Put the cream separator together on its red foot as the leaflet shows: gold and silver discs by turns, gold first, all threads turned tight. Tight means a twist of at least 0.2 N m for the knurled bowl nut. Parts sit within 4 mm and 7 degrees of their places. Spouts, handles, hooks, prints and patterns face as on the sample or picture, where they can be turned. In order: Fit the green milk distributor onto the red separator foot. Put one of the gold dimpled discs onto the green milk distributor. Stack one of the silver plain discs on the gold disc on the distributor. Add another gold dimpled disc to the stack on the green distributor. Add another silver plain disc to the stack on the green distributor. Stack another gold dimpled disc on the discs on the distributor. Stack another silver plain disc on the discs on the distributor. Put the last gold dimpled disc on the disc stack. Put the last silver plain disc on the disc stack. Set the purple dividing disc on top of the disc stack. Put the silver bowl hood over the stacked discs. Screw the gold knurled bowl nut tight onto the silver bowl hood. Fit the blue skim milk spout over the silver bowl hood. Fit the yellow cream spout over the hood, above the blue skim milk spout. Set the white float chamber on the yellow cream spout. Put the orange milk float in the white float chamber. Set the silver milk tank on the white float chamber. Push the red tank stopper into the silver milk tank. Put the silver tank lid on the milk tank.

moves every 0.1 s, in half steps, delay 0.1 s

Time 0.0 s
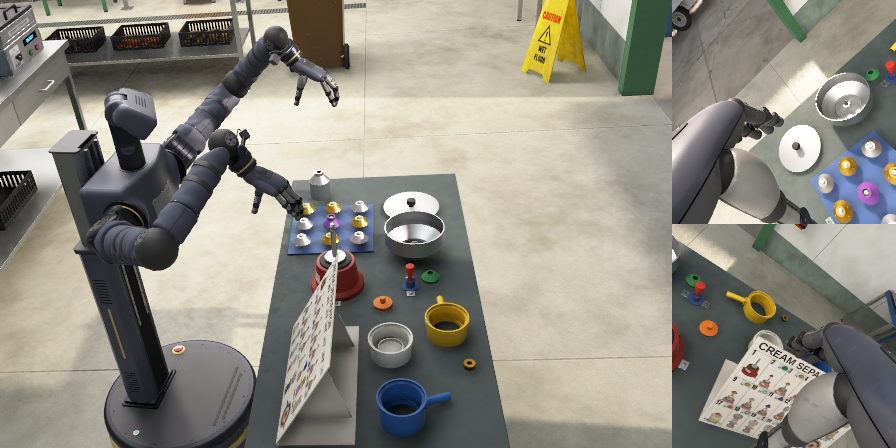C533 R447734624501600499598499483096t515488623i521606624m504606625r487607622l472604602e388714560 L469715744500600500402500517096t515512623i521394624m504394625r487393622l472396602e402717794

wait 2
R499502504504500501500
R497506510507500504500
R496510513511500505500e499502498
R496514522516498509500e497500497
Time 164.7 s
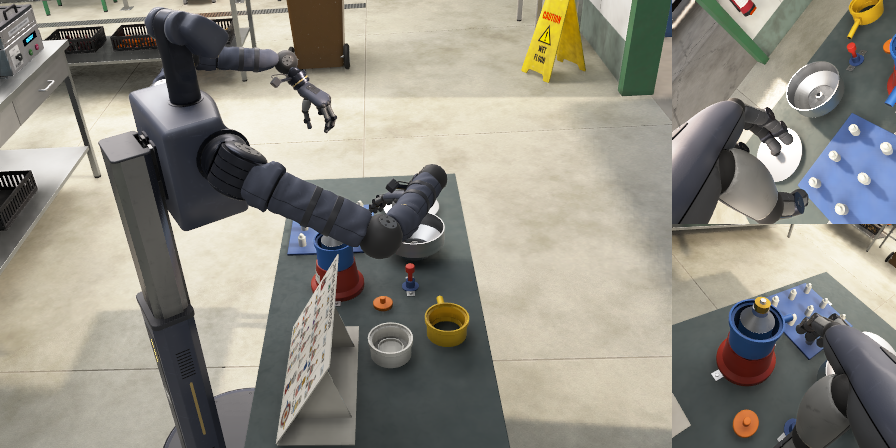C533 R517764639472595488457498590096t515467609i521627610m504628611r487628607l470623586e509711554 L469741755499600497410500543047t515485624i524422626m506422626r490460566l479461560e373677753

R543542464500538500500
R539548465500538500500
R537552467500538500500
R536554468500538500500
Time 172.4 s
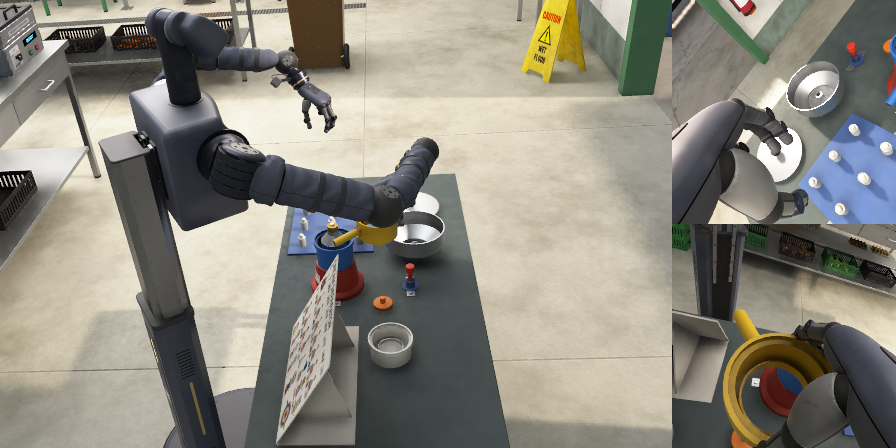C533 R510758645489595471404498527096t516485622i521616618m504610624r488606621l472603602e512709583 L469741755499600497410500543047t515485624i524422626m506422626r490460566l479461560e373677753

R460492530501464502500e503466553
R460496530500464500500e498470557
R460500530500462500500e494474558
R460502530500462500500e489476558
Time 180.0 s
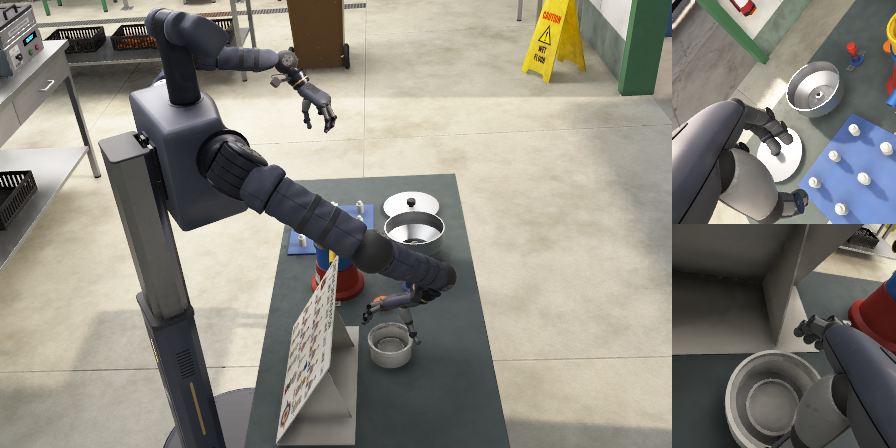C533 R514816593481595475415497552096t515470612i521622613m504624614r487624611l471618591e505719554 L469741755499600497410500543047t515485624i524422626m506422626r490460566l479461560e373677753

R500536500t500502501m500495504r500495504l501497503e495518529
R500526500i500496503m500495504r500496503l500496504e497512522
Rt500502502i500495504m500494504r500495503l500495505e497506512
R500504500i500499501m500494503r500495503l500495504
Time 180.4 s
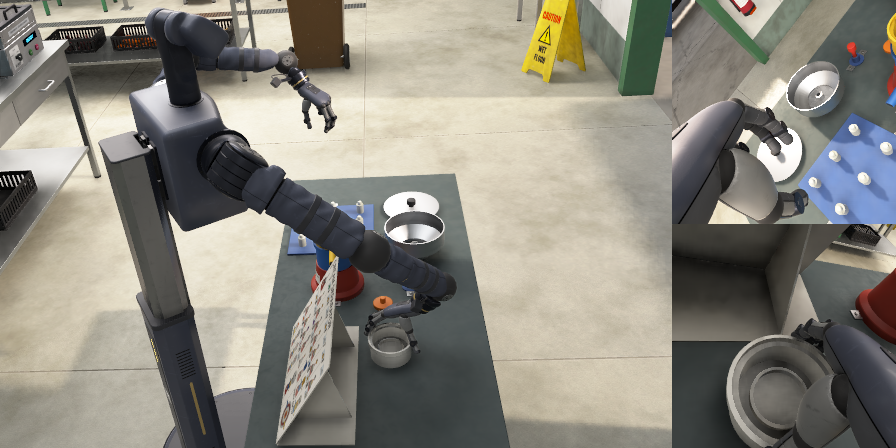C533 R514823593481595475415497552096t515472613i521618617m504618619r488618615l472614595e503724560 L469741755499600497410500543047t515485624i524422626m506422626r490460566l479461560e373677753

Rt500497498m500494503r500495503l500495504
Ri500500499m500495503r500496503l500496503
Rm500496503r500496503l500494504
Ri500498501m500501500
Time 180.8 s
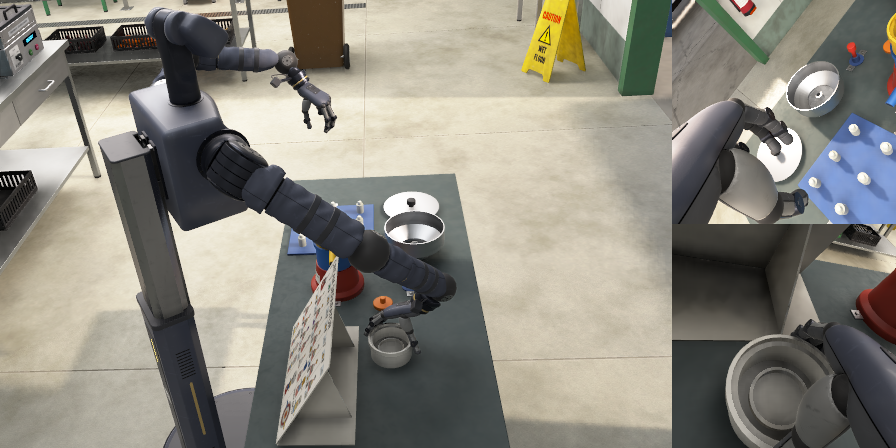C533 R514823593482595475415497552096t515470612i521618617m504611623r488612619l472608600e503725561 L469741755499600497410500543047t515485624i524422626m506422626r490460566l479461560e373677753

Rt500508504i500493503m500498499r500498501l500499500
Rt500517509i500488505m500495500
Rt500524510i500485505m500492501
hold
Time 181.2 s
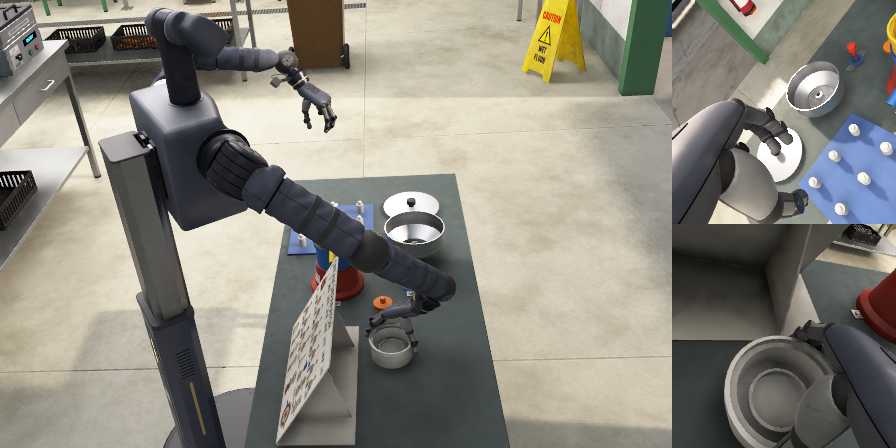C533 R514823593482595475415497552096t515478617i521613619m504608623r488609620l472605601e503725561 L469741755499600497410500543047t515485624i524422626m506422626r490460566l479461560e373677753

Rt501519506i499483506m500491503r500496501l500498502
Rt501519505i499481507m500490503r500495501l500497503
Rm500489503r500495501
Rt499517504i499479507
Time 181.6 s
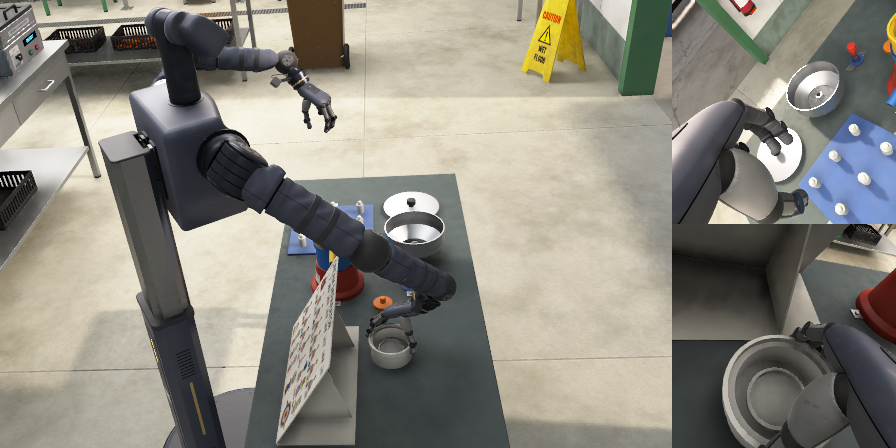C533 R514823593482595475415498552096t517483620i521614619m504607624r488605621l472604603e503724561 L469741755499600497410500543047t515485624i524422626m506422626r490460566l479461560e373677753

Rt498517504i499477507r500495501
hold
R497500500t497517503
R500484500
R500464500t496516503m501489501
R501436502502504499500
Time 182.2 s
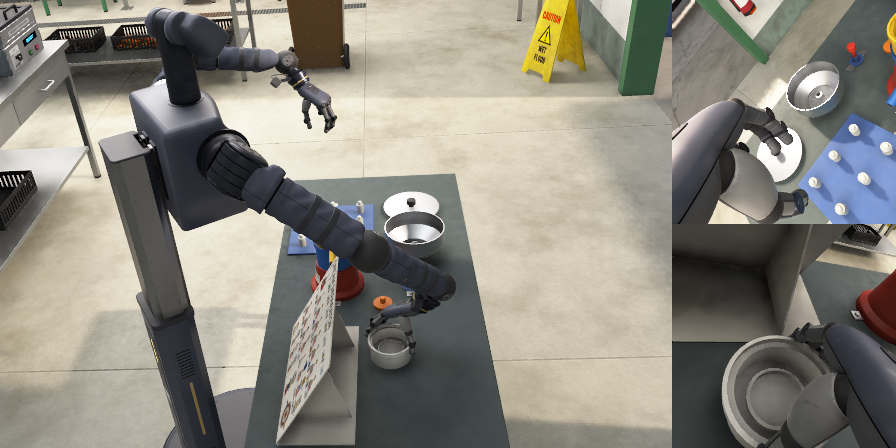C533 R514822592482595474415498552096t517483621i521614620m503607625r487603622l472603603e503724560 L469741755499600497410500543047t515485624i524422626m506422626r490460566l479461560e373677753

R500412503500508500500
R501400512500514500500e515440441
R499400526501516502500t496515503i499477507m502489502e513444455
R499410548500518503500e510460477
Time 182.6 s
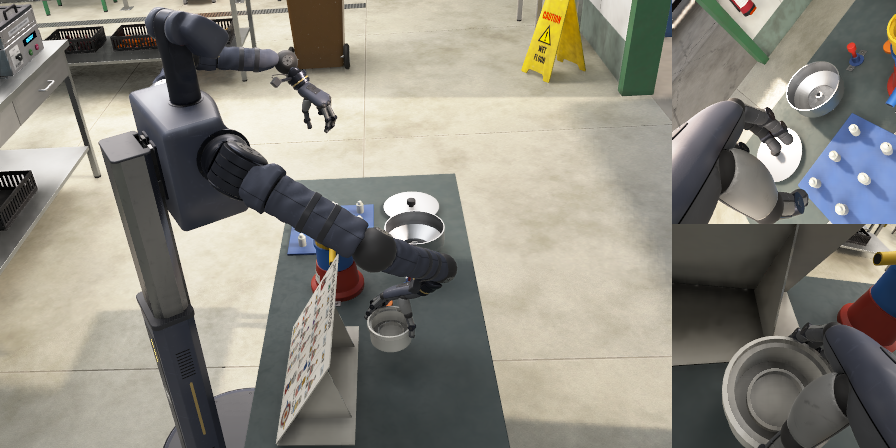C533 R515806594481595476418498557096t516483620i522614620m503607625r487603622l472603603e506713548 L469741755499600497410500543047t515485624i524422626m506422626r490460566l479461560e373677753

R499420568498518501500e512472499
R500432583500518500500t497514503i498477506r501496501e515480516
R499440588500518500500e517484525
R498444590501518502500e517488532
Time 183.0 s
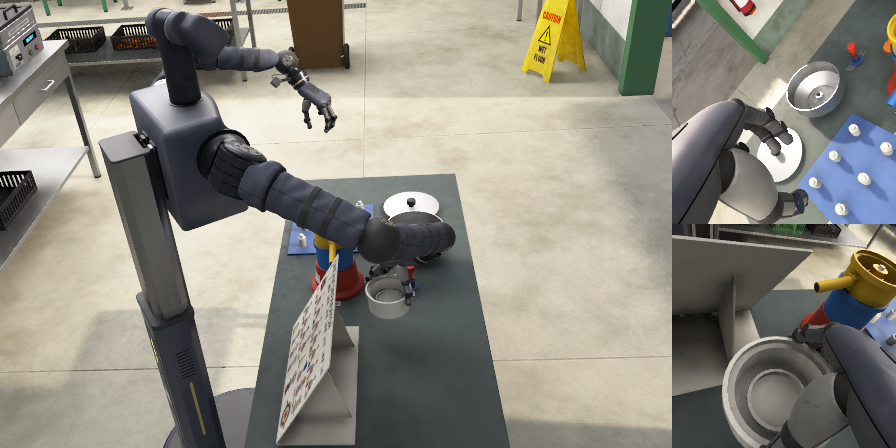C533 R514788607478595479426498567096t515483620i522614620m504607625r487603622l472603603e509706546 L469741755499600497410500543047t515485624i524422626m506422626r490460566l479461560e373677753

R498444590501518502500
R493442590500518500500
R489442588500518500500
R479442584500518500500t498513503i498479506
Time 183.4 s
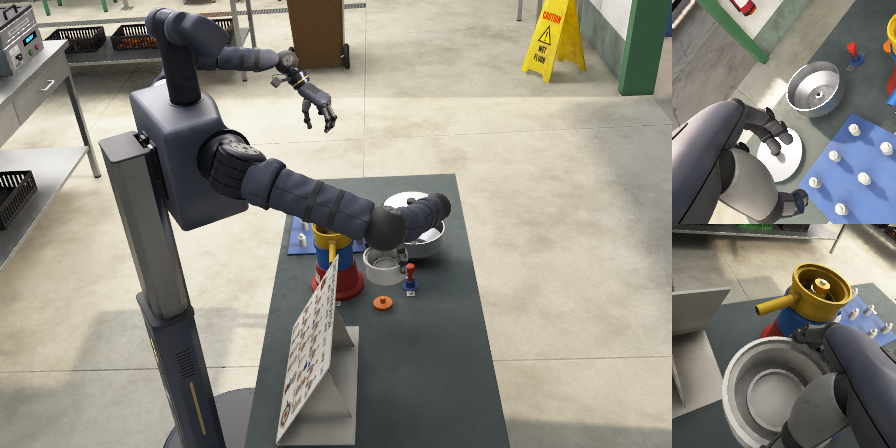C533 R513775629474595482437498578096t515482620i522613620m504607625r488603622l472603603e513703555 L469741755499600497410500543047t515485624i524422626m506422626r490460566l479461560e373677753

R466442581500518500500e512480526
R454440575502516499500e513476523
R445440567500516500500i498478506r501495501e510478520
R436442561500518500500e508480517
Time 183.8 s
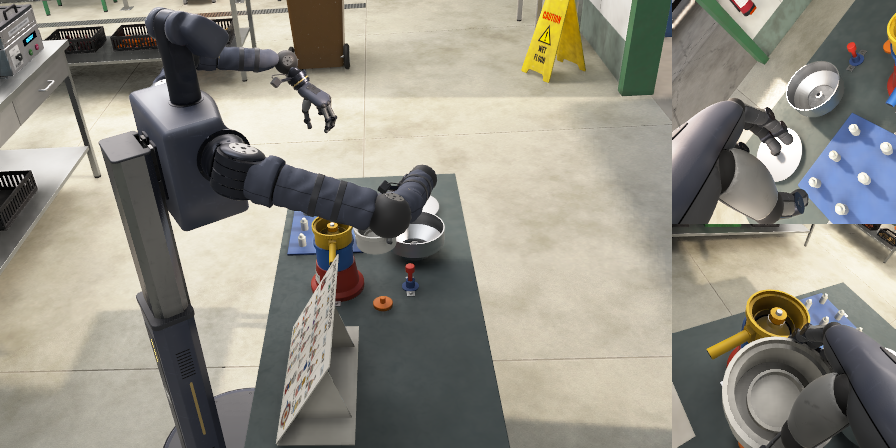C533 R507764644473595485446498584096t515482620i522613620m504607625r488603622l472603603e515700559 L469741755499600497410500543047t515485624i524422626m506422626r490460566l479461560e373677753

R432444559500518500500e509478518
R431446558500518500500e509476526
R428448557500518500500t499514503i498477506e510472533
R425458560500518500500
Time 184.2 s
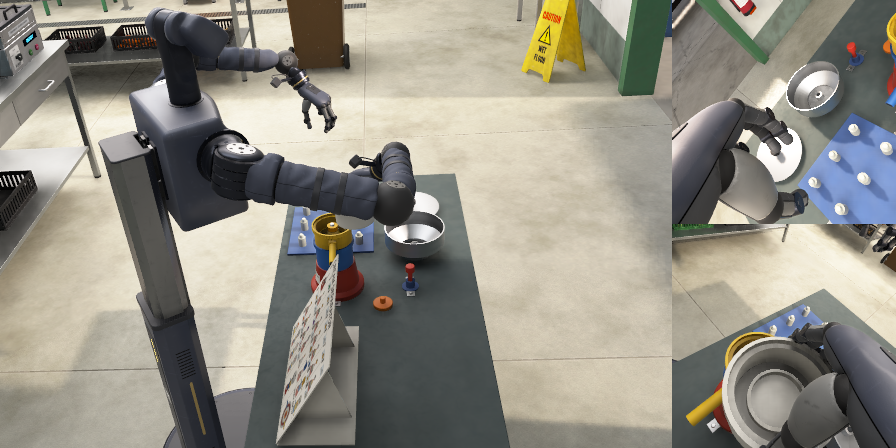C533 R493752657471595489458498591096t515482620i522613620m504607625r488603622l472603603e517695564 L469741755499600497410500543047t515485624i524422626m506422626r490460566l479461560e373677753

R428480557500518500500
R450526540500518500500
R475566519501518502500
R492580503501514502500e492534503
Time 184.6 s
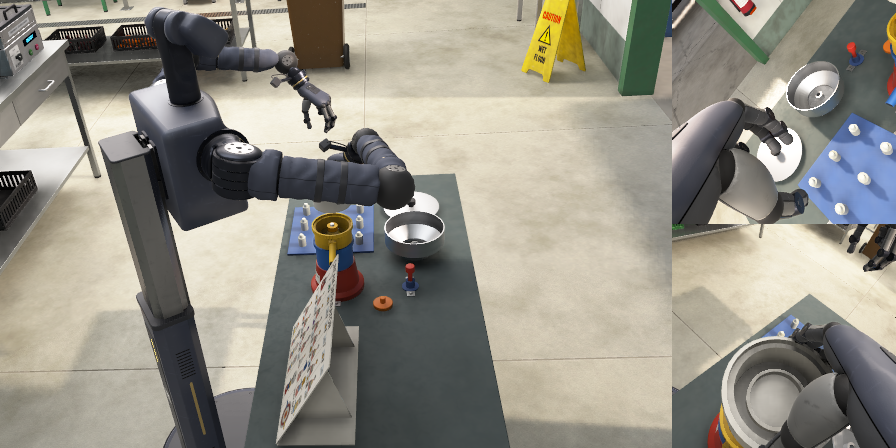C533 R478751670470595493471498596096t516482620i521613620m504606625r488602622l472603603e517695573 L469741755499600497410500543047t515485624i524422626m506422626r490460566l479461560e373677753

R499566498500508500500
R502536499
R500512500
R500500500502500499500
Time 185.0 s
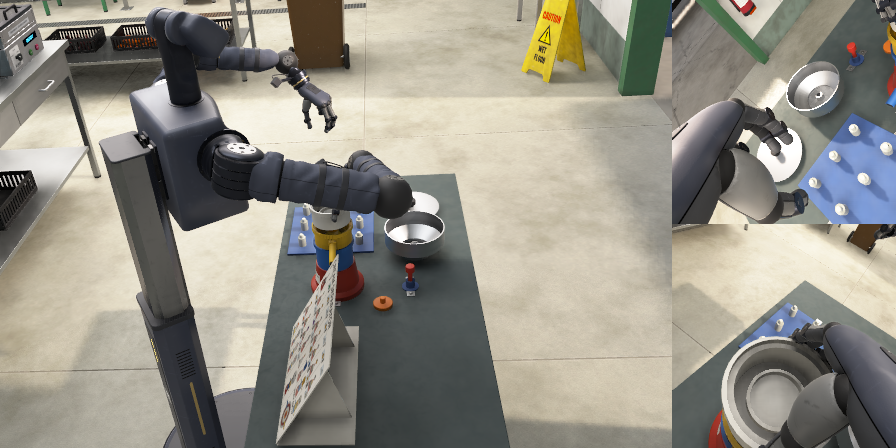C533 R477763670469595495477498597096t516482620i521613620m504606625r488602622l472603603e516699574 L469741754499600497410500543047t515485624i524422626m506422626r490460566l479461560e373677753

hold
hold
hold
hold
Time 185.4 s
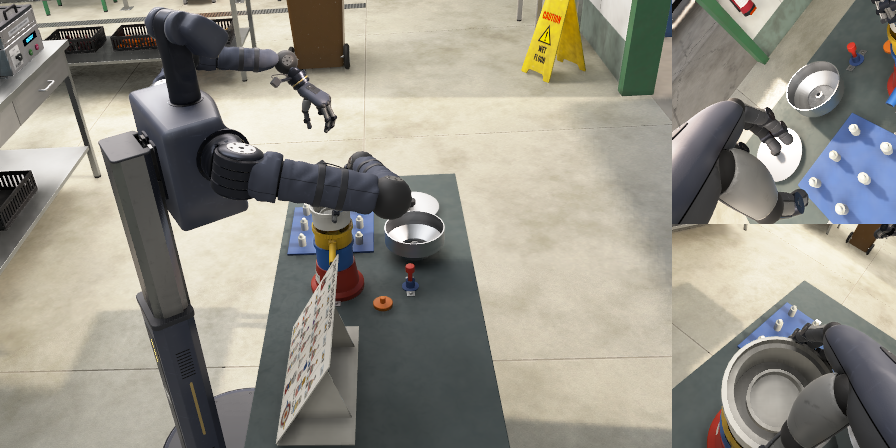C533 R477763670469595495476497597096t516482620i521613620m504606625r488602622l472603603e516699574 L469741755499600497410500543047t515485624i524422626m506422626r490460566l479461560e373677753

R501502504490500500500
R502508509482500499500
R500512507484500499500
R500514503
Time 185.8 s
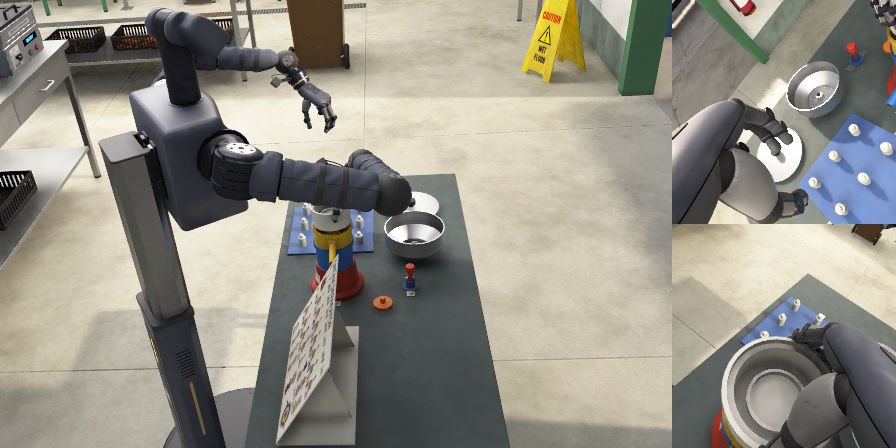C533 R477764670470595489476504597096t516482620i521613620m504606625r488602622l472603603e516698578 L469741755499600497410500543047t515485624i524422626m506422626r490460566l479461560e373677753

R500510503
R498506504
R500504500506500501500
R502504496511500502500i497476506r500495502
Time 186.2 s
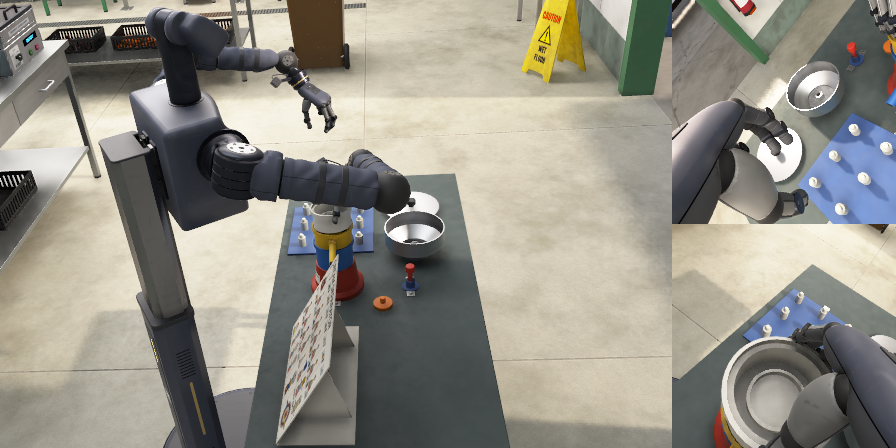C533 R477767671470594486477507597096t516482620i521613620m504606625r488602622l472603603e516699580 L469741755499600497410500543047t515485624i524422626m506422626r490460566l479461560e373677753

R503504490512502503500
R503506488512500503500
R503502490508500501500
hold
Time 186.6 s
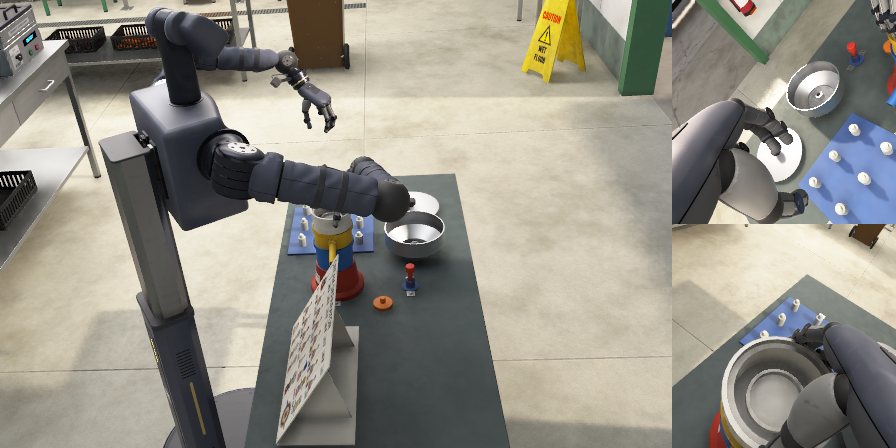C533 R478768670468595494477498597096t516482620i521613620m504606625r487602623l472603603e515702575 L469741755499600497410500543047t515485624i524422626m506422626r490460566l479461560e373677753

R500500500
hold
hold
hold
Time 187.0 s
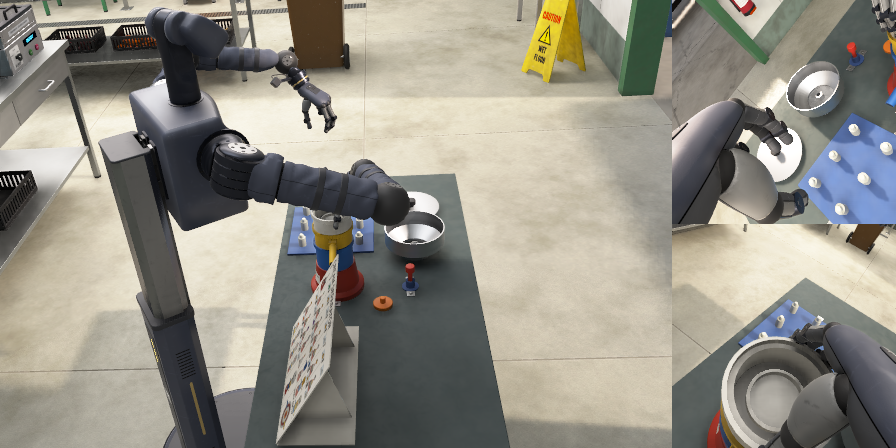C533 R478768670468595496477497597096t516482620i521613620m504606625r487602623l472603603e515703574 L469741755499600497410500543047t515485624i524422626m506422626r490460566l479461560e373677753

R499500498t499508502i499488504m501495501r501498501
R499500498500498500500t500499500i500500501m500500501r500500501
R499500498t500498499i500501499m500501499r500501500l500502499
R500500497498500501500t500497498i500501498m500502498r500502499l500503498
R500500497498502501500t497498498i499502497m500503497r500503498l500504497
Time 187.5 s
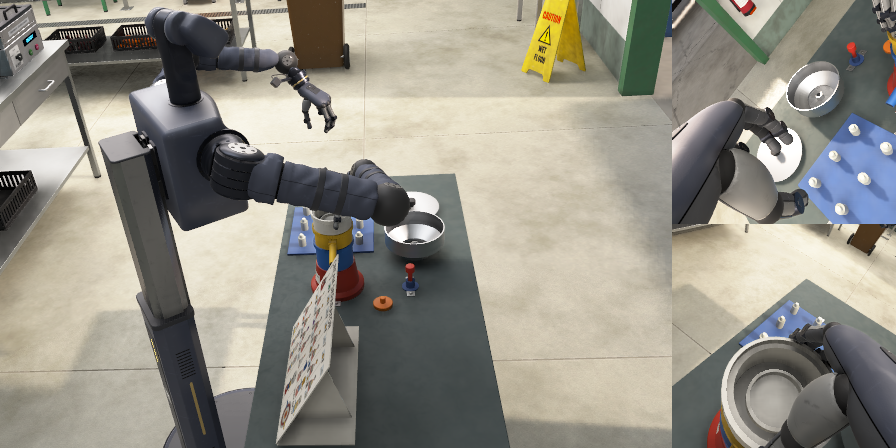C533 R478768670468595496476496597096t517479619i521615619m504608625r487604623l472604602e515703573 L469741755499600497410500543047t515485624i524422626m506422626r490460566l479461560e373677753

R500500500t499495496i499507494m500512492r500513492l500510493
Rt500490493i500510492m500516488r501515491l499515488
R500494500t498493495i501506495m500513491l499514489
R502466493t500496497i501503498r500510494
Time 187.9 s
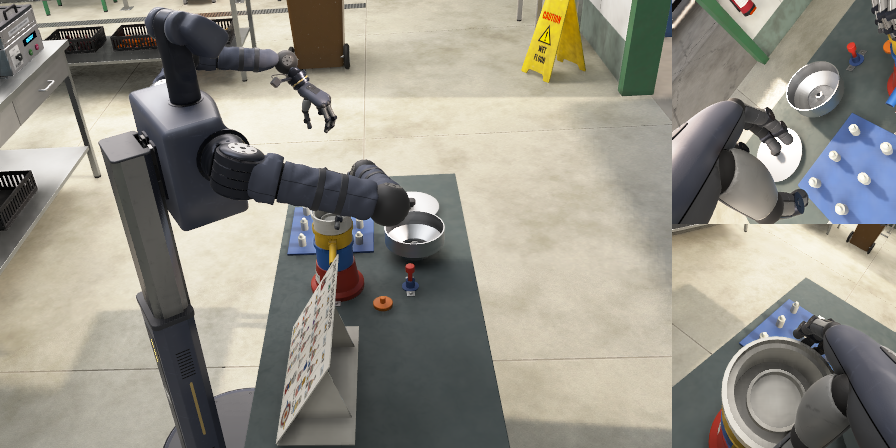C533 R478768670467594495477497597096t516471613i521623612m503621615r487618615l472615595e515703573 L469741755499600497410500543047t515485624i524422626m506422626r490460566l479461560e373677753

R509438483502498499500r500506496l499504496e511460479
R524440452502490496500i500500501
R537460419502484493500
R546476402502478493500
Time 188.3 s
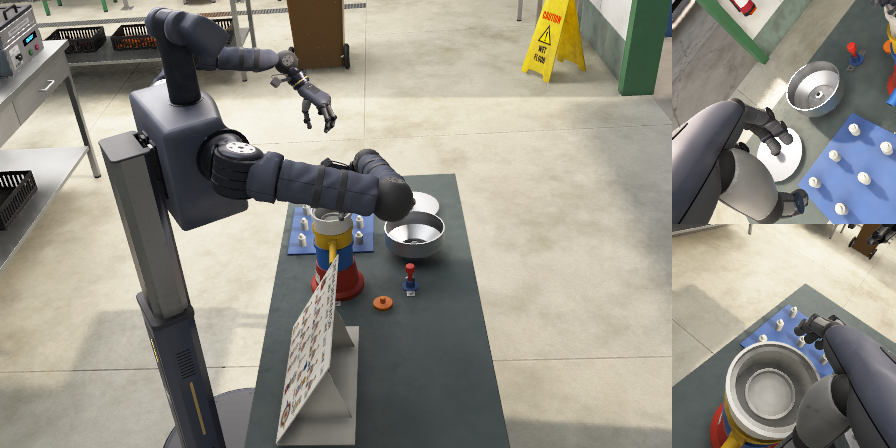C533 R481758663470595495472497596096t515469612i521624612m503625613r488625610l471621589e517697568 L469741755499600497410500543047t515485624i524422626m506422626r490460566l479461560e373677753

R548486398504476492500
R548496401503474490500e482486421
R550508407503474490500e481488432
R550536424503474490500e483500455
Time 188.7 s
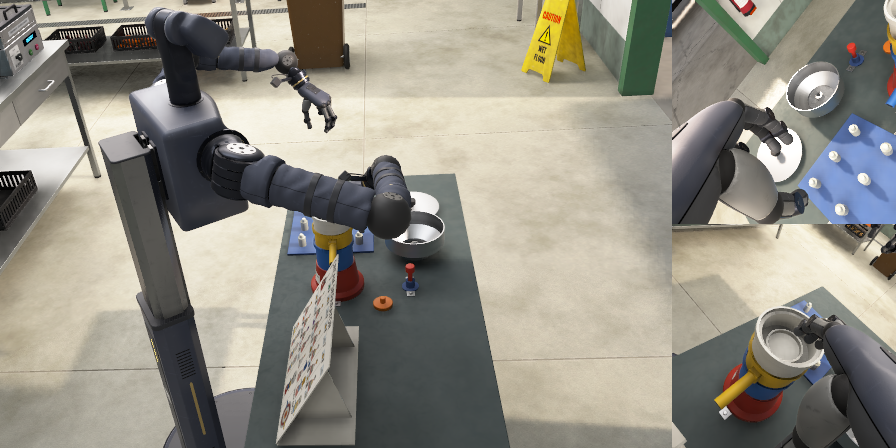C533 R492755641478597493456496590096t515469612i521624612m503625613r488625610l470621589e514694549 L469741754499600497410500543047t515485624i524422626m506422626r490460566l479461560e373677753

R549566445503476490500
R540592477503476490500
R531604504504476492500
R523608520506474491500
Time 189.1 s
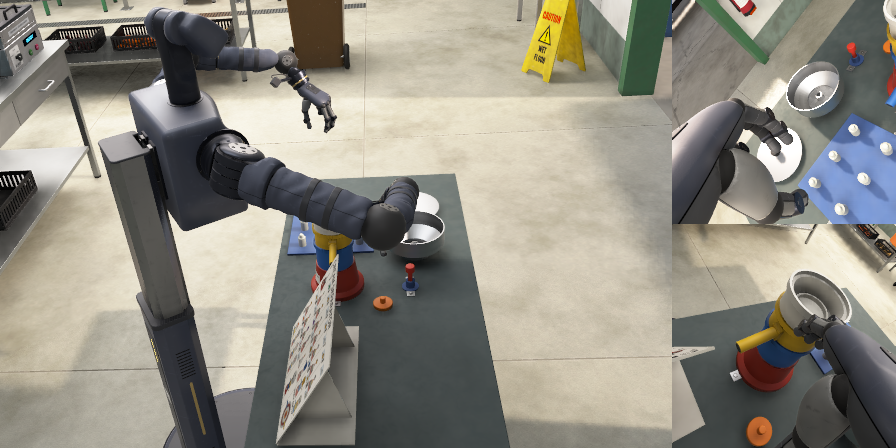C533 R502771632486599492440498580096t515469612i521624612m503625613r488625610l470621589e511697544 L469741754499600497410500543047t515485624i524422626m506422626r490460566l479461560e373677753

R519608525507474490500e501554564
R518606527507476490500e497552565
R519606525508476491500e489556568
R518606524508476491500e482560572
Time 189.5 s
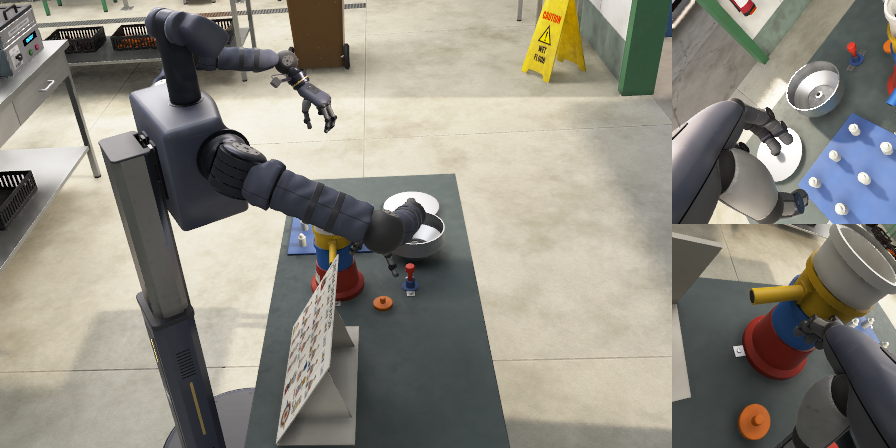C533 R507794637493600495426498568096t515469612i521624612m503625613r488625610l470621589e511709557 L469741755499600497410500543047t515485624i524422626m506422626r490460566l479461560e373677753

R518602524508476491500e477558573
R516590521506480491500e475550569
R513572518504484492500e475540559
R507540510e484522535
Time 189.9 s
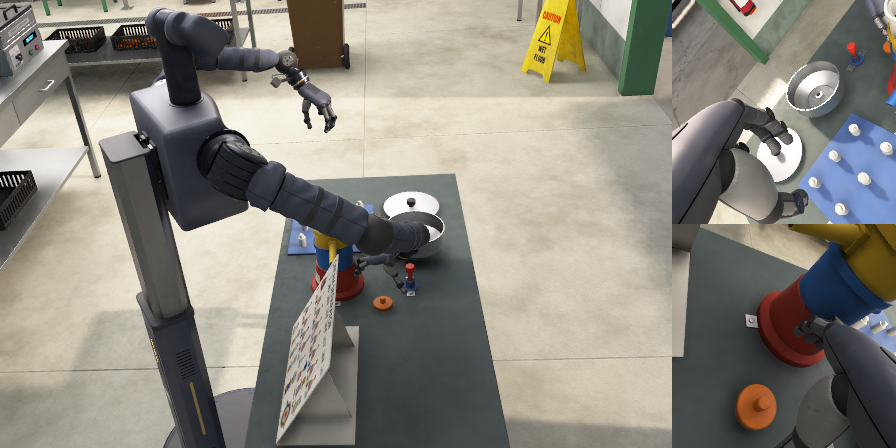C533 R510815642499600499416499555096t515469612i521624612m503625613r488625610l470621589e506721573 L469741755499600497410500543047t515485624i524422626m506422626r490460566l479461560e373677753

hold
R502500499502500499500
hold
hold
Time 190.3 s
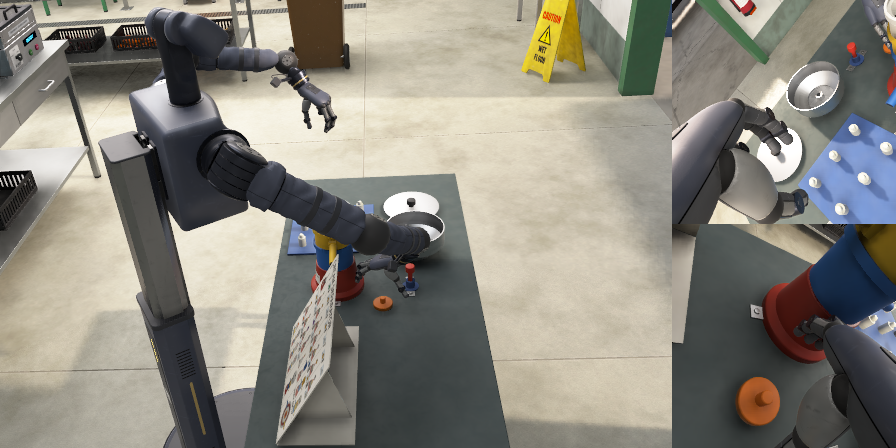C533 R511818643500600500415500552096t515469612i521624612m503625613r488625610l470621589e504725577 L469741755499600497410500543047t515485624i524422626m506422626r490460566l479461560e373677753

hold
hold
Ri500499501m501499501
Rt500504503i501495504m501497503r500492503l500498502
Rt502510507i502489509m502491507r499459506l502479514
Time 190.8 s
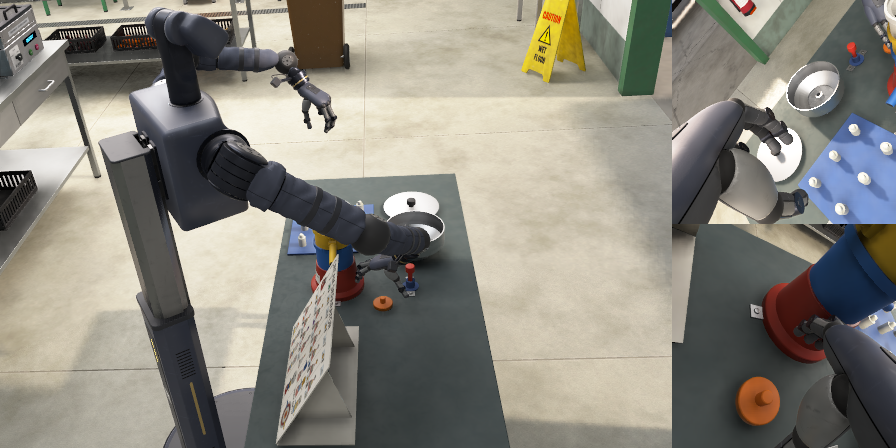C533 R511818643500600500415500553096t515469612i521624612m504625613r488625610l470621589e504725577 L469741755499600497410500543047t515485624i524422626m506422626r490460566l479461560e373677753

Rt500515510i502486510m502486510r501424483l505440512
Rt499515508i502487507m502485509r502429459l508424483
Rt501510505i501491504r503460453l506444458
Rt500505502l504478463
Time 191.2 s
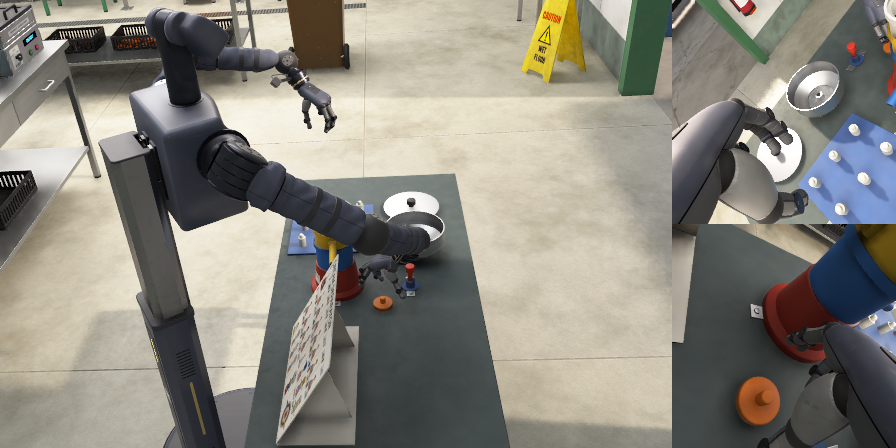C533 R511818643500600500415500553096t515483621i523610623m506612623r488551596l475561600e504724577 L469741755499600497410500543047t515485624i524422626m506422626r490460566l479461560e373677753

Rl501497481
Rl501500497
R500512500t499504501i500492501m500494500r500500498l500500496
R503534500
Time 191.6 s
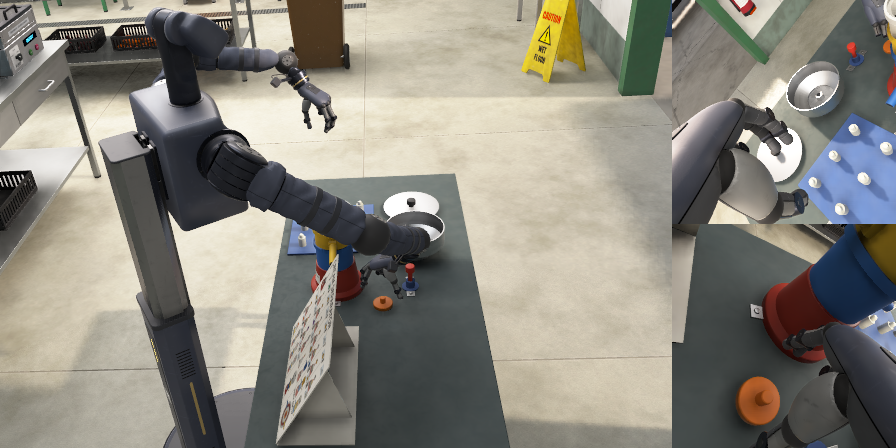C533 R511818643500600500415500553096t516488623i524606624m507607625r490540567l479539562e504724577 L469741755499600497410500543047t515485624i524422626m506422626r490460566l479461560e373677753

R501542502i500493501m500494500
R498536501t500507500i500494500m500494500
R500522500t500506500m500494500
R499510498t500505500i500496500m500494500
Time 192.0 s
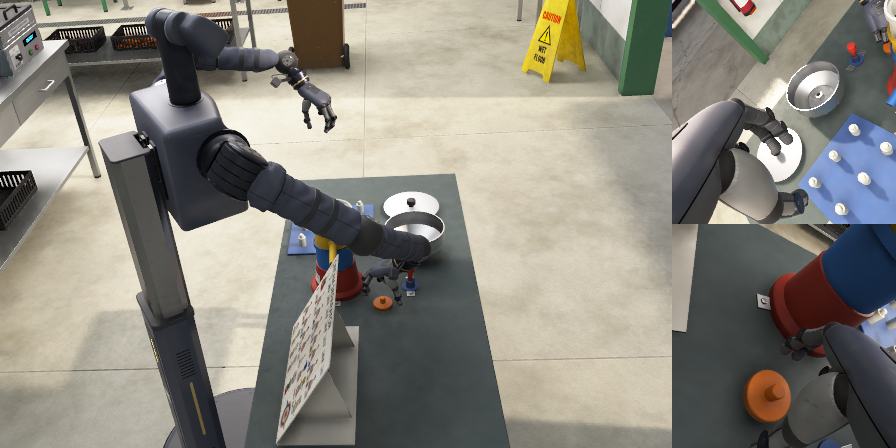C533 R511825643500600500415500553089t515493624i524596626m506599625r490540566l479539560e500729583 L469741755499600497410500543047t515485624i524422626m506422626r490460566l479461560e373677753

Rt500505500i500495500m500494500
Rt500506500i500495500m500494500
Rt500506500i500495500m500495500
Rt500506500i500495500m500495500
